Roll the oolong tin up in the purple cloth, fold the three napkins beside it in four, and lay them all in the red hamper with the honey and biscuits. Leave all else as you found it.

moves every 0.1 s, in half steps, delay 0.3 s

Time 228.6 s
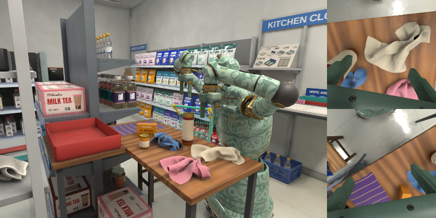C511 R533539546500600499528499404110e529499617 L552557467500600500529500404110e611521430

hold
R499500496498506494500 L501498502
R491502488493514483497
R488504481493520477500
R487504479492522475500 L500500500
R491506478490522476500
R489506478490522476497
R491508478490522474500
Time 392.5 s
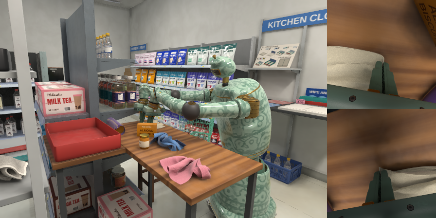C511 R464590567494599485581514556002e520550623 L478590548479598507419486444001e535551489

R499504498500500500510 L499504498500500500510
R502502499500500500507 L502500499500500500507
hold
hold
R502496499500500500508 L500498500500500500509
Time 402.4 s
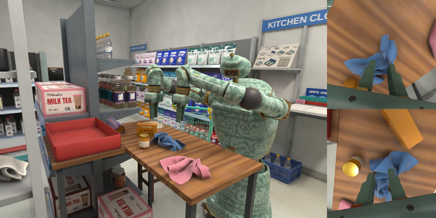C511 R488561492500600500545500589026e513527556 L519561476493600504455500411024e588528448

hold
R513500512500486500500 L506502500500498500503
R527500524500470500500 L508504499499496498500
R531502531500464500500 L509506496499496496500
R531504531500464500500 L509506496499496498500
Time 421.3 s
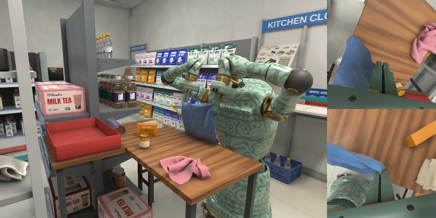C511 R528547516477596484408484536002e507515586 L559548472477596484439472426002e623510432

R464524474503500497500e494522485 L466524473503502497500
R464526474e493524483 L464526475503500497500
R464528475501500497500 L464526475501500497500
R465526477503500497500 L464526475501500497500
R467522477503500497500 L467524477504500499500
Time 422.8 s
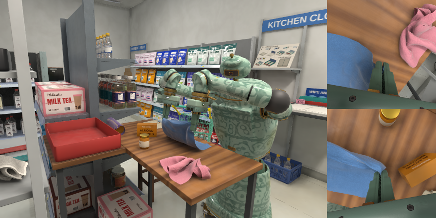C511 R501565498484598489407489535002e505527574 L532565453485598489437482424002e606529432

R482508488 L480508487500500500500
R489504494
L497500499
L502498499500500500500
hold
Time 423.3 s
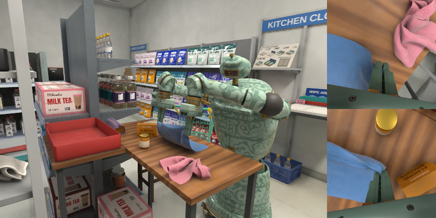C511 R495569493486599490407490535002e506529569 L525569449486598490437483424002e601532434

L503498501
R500494506502498499500 L509494512498502501500
R501488514501494497500 L516488524496504501500
R504486520501490497500 L521486532494506502500
R506490521503490497500 L523490532494506502500
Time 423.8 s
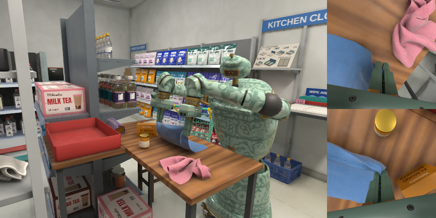C511 R494569493486598490407490535002e506529569 L525569448486598490437483424002e601532434

R509496518504492499500 L522494528494506502500
R511498517504492499500 L523498525494506502500
R514500518501490497500 L523500525494506502500
R516504519501492497500 L524504523494506502500
R519512520504492499500 L523512519495504504500
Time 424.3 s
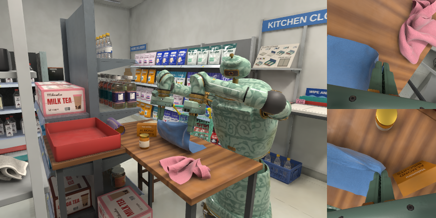C511 R496567498489599491404491527002e505527574 L530567456482597485434477429002e604529433

R523518519504492499500 L522518517495504504500
R523522519504492499500 L520520518496506501500
R523522519503492497500 L520522518494506502500
R523522519503494497500 L522524517495504504500
R523522519504496499500 L523524519495502504500
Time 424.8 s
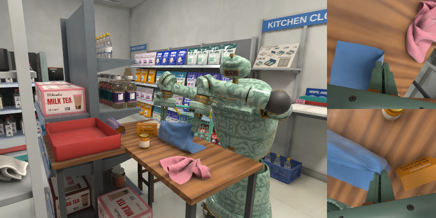C511 R501570502491599492402492519002e503529578 L536570462478596481431471433002e607530431

R521524520504496499500 L523524519495502504500
R521526520503494497500 L520526518495504504500e504518494
R520526518503494497500 L519526516497504503500e502520495
R519524516503496497500 L519524516497504503500e501514497
R517522515503496497500 L519524516494502502500e499510498
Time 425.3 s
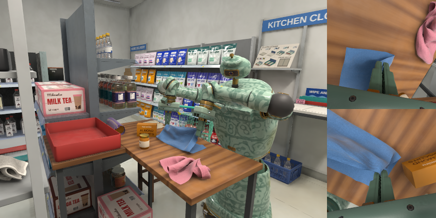C511 R506576507493600494401494514002e502532581 L541576466475594478431466437002e609532429

R517520515 L517520515497500503500
R514520514503498497500e496520506 L513518512497500503500
R513518510503498497500 L513518510497500503500
R509512507503498497500 L509512507
hold
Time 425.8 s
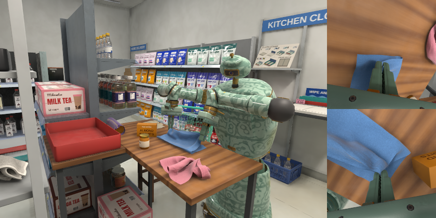C511 R511583511496600496401496510002e501537584 L546583470471592475431461439002e609536428

hold
hold
hold
R507506506502498499500 L503506503497502503500
R513514510 L507514506496502506500
R513518510503498497500 L509516507496500506500
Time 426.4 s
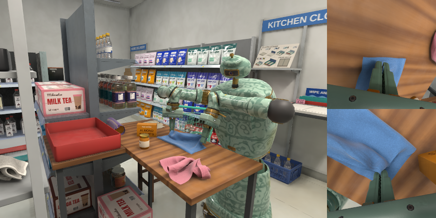C511 R512585512498600498400498509002e500538584 L547586471470592474431460440002e609537428

R512516508503498497500 L509514505495500504500
R510516509 L509512505495500504500
R509516507 L509512505
R507512506 L506510504498500501500
R507510506500500500510 L503508503498500501510
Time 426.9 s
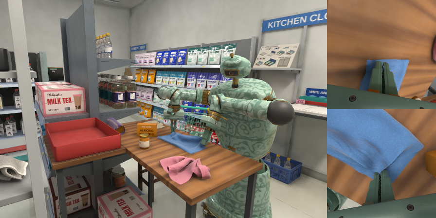C511 R514589514500600500400500507002e500540585 L549589472466589471432455441002e609538428

R502506506500500500506 L503502503498500501505
R500500504
R500498504500500500504 L500500500500500500504
R501498504500500500512 L500500500500500500507
R500498504
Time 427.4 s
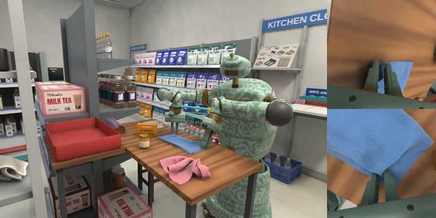C511 R516592516500600500400500507008e500543586 L550591473465588469433453442004e608539428

R500498504500500500506 L501500502500500500503
R500498506
R500498506500500500506 L502500499500500500503
R498498505
R498498505
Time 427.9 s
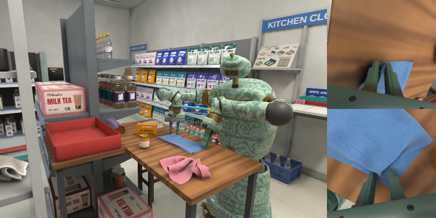C511 R515592517500600500400500507024e500542587 L550591473465588469433453442013e608539429

hold
hold
hold
hold
hold
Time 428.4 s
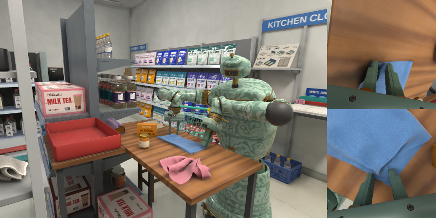C511 R515592518500600500400500507030e500542588 L550591473465588469433453442015e608539428

R502500499
hold
hold
R500498500
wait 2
R500494500 L506498504
R500490500 L512492508
R501486502 L513486510
R503482501 L512482508
R500476500 L509478507506494498500
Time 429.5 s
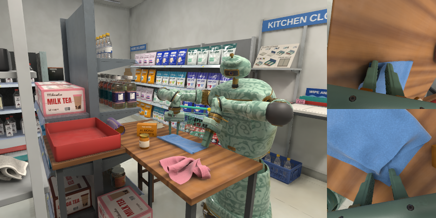C511 R515592518500600500400500507030e500542588 L550591473465588469433453442016e608539428

R499472498 L509472507513490495500
R499472498 L509472507515488494500
R497474499 L507474506512486493503
R497478497500508500500 L503480503513480495500
R497482497500516500500 L503484501514474497504
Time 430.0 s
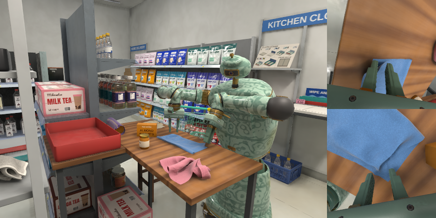C511 R515586517500600500400500507030e500538588 L553585476468591473435458437016e610532429

R495484493500518500500 L503488497514472497500
R493484492500518500500 L501490497514472497500
R493486492500518500500 L499490496513472499500
R492488490500518500500 L498490494513472499504
R492490490500518500500 L500492494514472497500
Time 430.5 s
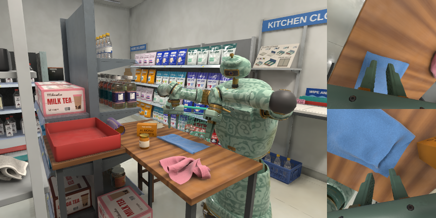C511 R514581516500600500401500516030e500536587 L554581476476595478447468421020e611528429

R493490488500518500500 L500494494514472497500
R493492488500518500500 L499494496512472497500e502500499
R493492488501518502500 L499494496512472497504
R491494488501520502500 L499496498514472499500
R491496488498520501500 L499496498513470499500
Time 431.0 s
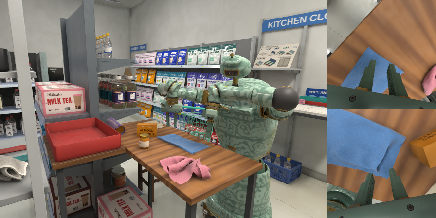C511 R511578513501600500406501534030e501535583 L553579474485598485472482406024e612525429

R494498490498516501500 L500498500510470498500
R494500490500514500500 L498498501506472498500
R495500487500516500500 L500500500503472497500
R497500486500516500500 L498498501505472496500
R497498486500514500500 L499498503506472498500
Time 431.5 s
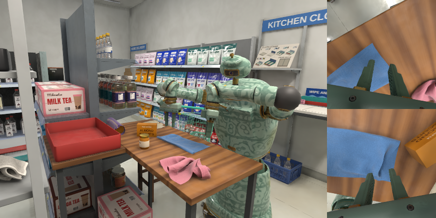C511 R509577510500600500413500548030e501534581 L553578474489599492496492400028e613525429

R495498487500514500500 L499500503504470499500
R496500484499516503500 L499500503504470499500
R496500484499516503500 L499500503506472498500
R498500484500514500500 L499500503506472498500
R498500484500514500500 L499500503505470496500
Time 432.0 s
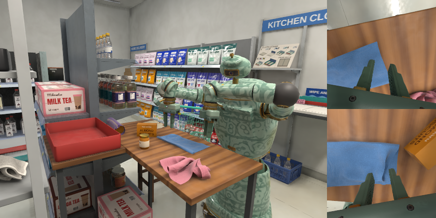C511 R507577507501600500420500560030e502535577 L552578474494600494522496403028e612521431

R497502482500516500500 L498500505503470497500
R497502482500516500500 L498502505504472499500
R497502482498514501500 L498504507506472498500
R498502484498514501500 L498502507506474498500
R498500490 L500500504502484499500
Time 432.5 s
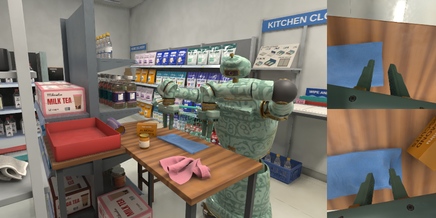C511 R506578501500600501431500572030e504535572 L552579475498600497550498414028e611518433

R501500497 L501498502500494500500
hold
hold
hold
L502500499e501492504
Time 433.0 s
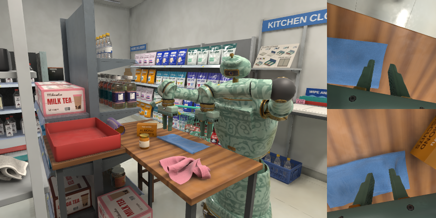C511 R506578498500600500437500577030e504536570 L551579475500600500563500422028e611517434

Le504478509
R503498497 L497498508e496474517
R513502478 L475498536e469482530
R521506460 L455504559e444490544
R522510457 L450508565500498500500
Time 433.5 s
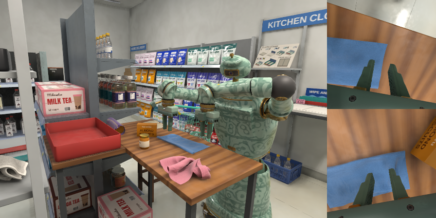C511 R506578498500600500437500577030e504536570 L551580475500600500563500422028e611515434

R521512461 L455508561
R520512468500498500500 L461510552
R518516474 L466514546501498502500
R515520479 L472520537
R515524483 L475524529
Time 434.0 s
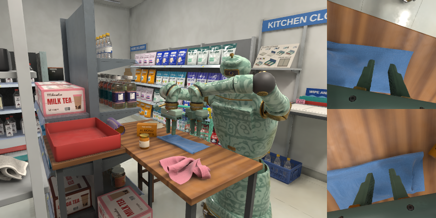C511 R510581489501600500437500577030e508537561 L540581490501600500564500423028e598513445

R513526489 L481526523
R510526492 L487526516
R506520498e499522498 L493522509
R504516500 L499518503
R501514502 L502514499
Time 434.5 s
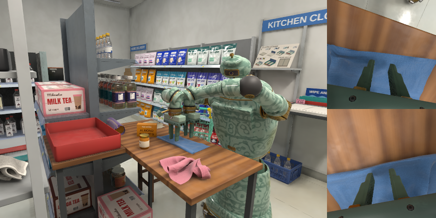C511 R514588484501600501436500577030e510541555 L533588499500600500564500424028e588517454

R500512500 L502512499
R500510500498500501497 L501510502
R503508501498500501496 L501508502
hold
hold
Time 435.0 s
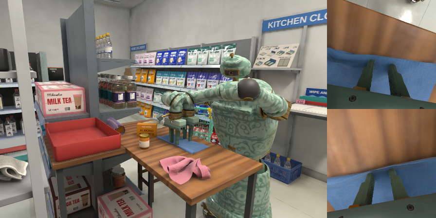C511 R514592483500600500436500577027e510545555 L533593499500600500564500424028e587520453

R500502500
hold
R500502500502500499503
hold
hold
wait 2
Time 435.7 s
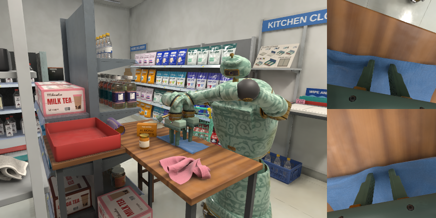C511 R514593483501600500436500577028e510545555 L533593499500600500564500424028e587520453

L500502500
R501504502501500502495 L500504500500500500496e498492507
Le498492507
R501504502500500500500
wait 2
R500504500500500500497 L503504501500500500496
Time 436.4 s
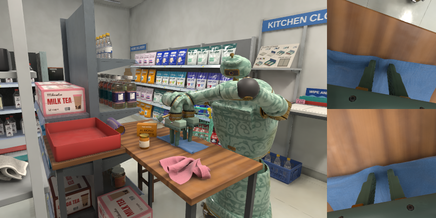C511 R514593483500600500436500577023e510545555 L533593499500600500564500423024e587519454

hold
hold
R501504502502500499496 L500504500499500498497
hold
hold
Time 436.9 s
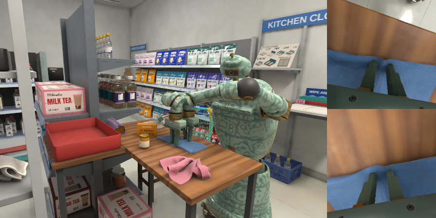C511 R514593483500600500436500577021e510545555 L533593499500600500564501423020e587519454

hold
R500504500500500500495 L502504499500500500496
hold
hold
hold
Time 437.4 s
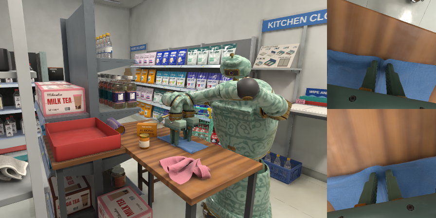C511 R514593484500600500436500577013e510545555 L533593499500600500564500423014e587519454

R500504500500500500494 L500504500500500500494
hold
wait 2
R501504502500500500495 L502504499500500500495
hold
hold
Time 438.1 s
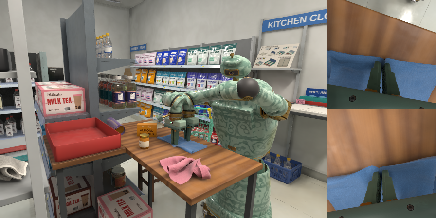C511 R514593483500600500436500577006e510545555 L533593499500600500564500423006e587519454

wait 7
R500492500 L503492501
R500480500 L503480501
R500472500 L501470502
R501470502 L501468502
R501470502 L501470502
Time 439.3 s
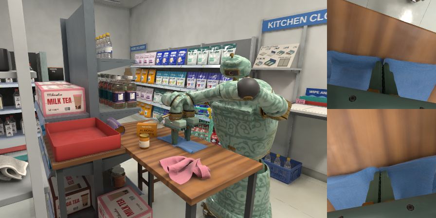C511 R514592483500600500436500577001e510544555 L533592499500600500564500423002e588518454

R500470500 L501472502
R500470500 L503470501
R500472500 L502472499
R500482500 L500482500
L501494502
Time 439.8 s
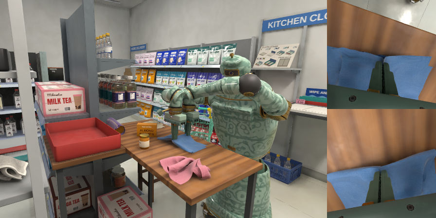C511 R514584484501600500436500577001e511539555 L533584499500600500564500423002e590513455

hold
L503500501
hold
R502504499 L503504501
R500512500 L501508502
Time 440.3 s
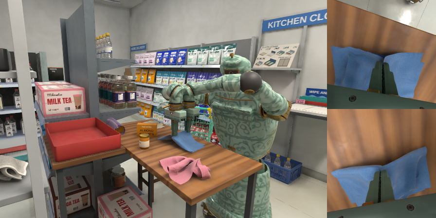C511 R514581484501600500436500577001e511537555 L533581499500600500564500423002e590512455

R501516502 L500506500
hold
hold
L503498501
hold
R500500500 L501500502500500500540
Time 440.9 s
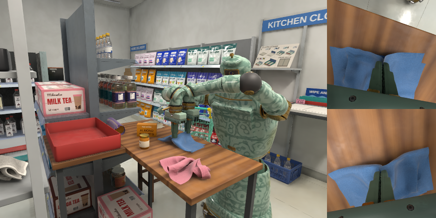C511 R514584484501600500436500577001e511539555 L533582499500600500564500423002e590513455

L501498502500500500540
L502498499500500500529
L502498499
hold
L501500502500500500496
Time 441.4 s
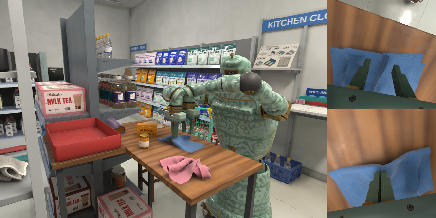C511 R514584484500600500436500577001e511539555 L533582499500600500564500423048e590513455

hold
hold
hold
L500498500500500500496
hold
hold
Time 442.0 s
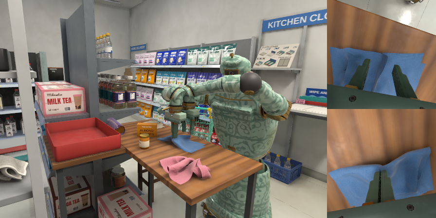C511 R514584484500600500436500577001e511539555 L533582499500600500564500423044e590513455

L503500501500500500496
hold
hold
L500498500500500500496
hold
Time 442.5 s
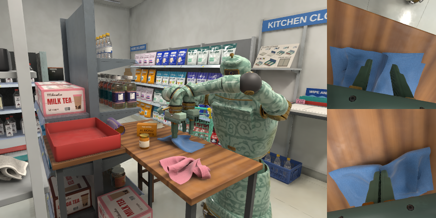C511 R514584484500600500436500577001e511539555 L533582499500600500564500423036e590513455

hold
L503498501498500501496
hold
hold
hold
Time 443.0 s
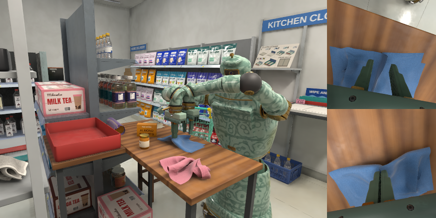C511 R514584484500600500436500577001e511539555 L533582499500600500564500423028e590513455

L501500502500500500495
hold
L501498502500500500496
hold
L502498499500500500496
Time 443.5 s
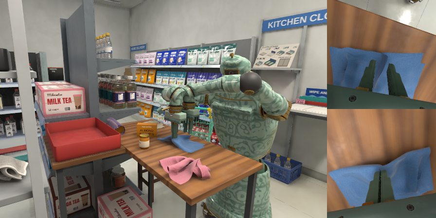C511 R514584484500600500436500577001e511539555 L533582499500600500564500423023e590513455

hold
L500500500500500500493
hold
hold
L503498501
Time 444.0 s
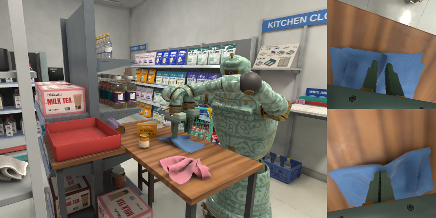C511 R514584484500600500436500577001e511539555 L533582499500600500564500423015e590513455

L503498501500500500493
hold
hold
hold
hold
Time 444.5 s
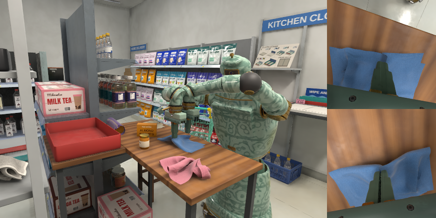C511 R514584484500600500436500577001e511539555 L533582499500600500564500423000e590513455

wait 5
R502494499 L501488502
R502490499 L501478502
R501486502 L503472501
R501482502 L503472501
R501478502 L503470501
R503474501 L503468501
R502470499501500502500 L503466501
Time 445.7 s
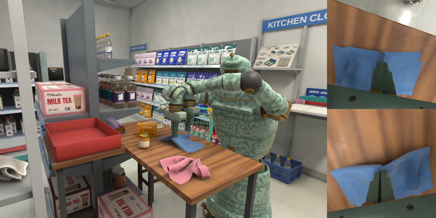C511 R514582484500600500436500577001e511537555 L533578499500600500564500423000e591511456

R500468500 L503468501
R501478502 L503480503
hold
hold
hold
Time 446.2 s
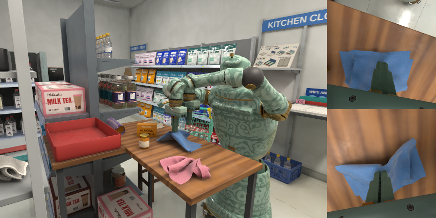C511 R514575483500600500436500577001e512533555 L533571499500600500564500423000e592507457

hold
L503498501
L502498499500500500510
R499504498 L510498492
R496510495 L520500486500500500510
R495514493 L526500479
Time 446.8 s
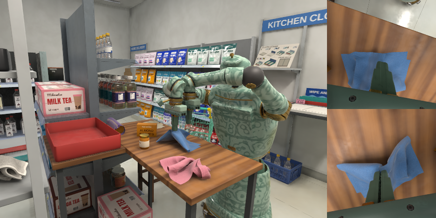C511 R514574484500600500436500577001e512533555 L533570499500600500564500423000e592507457

R496516495 L526498474500500500508
R496518495500498500500 L527500470500508500500
R496520495 L530502467500516500508
R496524495500496500500 L533504463500522500500
R499528496500494500500 L532506461500524500509
